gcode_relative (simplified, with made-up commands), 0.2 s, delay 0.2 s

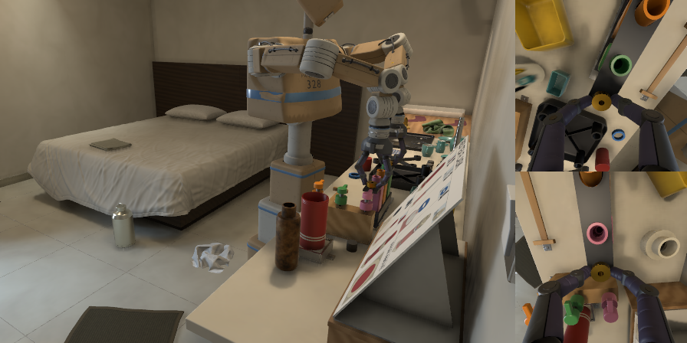R 443 -225 153, 0 0 -100, 100 7 0, 26, tips 0 -22 146, 0 21 147. L 393 26 153, 0 0 -100, -77 -63 0, 26, tips 0 22 146, 0 -20 146. Base. Camera 858 -1225 544, -63 70 -33, 74 67 1

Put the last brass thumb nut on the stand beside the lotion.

T1 G91 G1 X0.1 Y0.0 Z0.5 A-0.1 B0.0 C24.6 S34.3
T2 G91 G1 X0.4 Y0.2 Z-0.3 A0.0 B0.0 C24.3 S33.3
T2 M100 (index) 0.0 -0.9 0.1
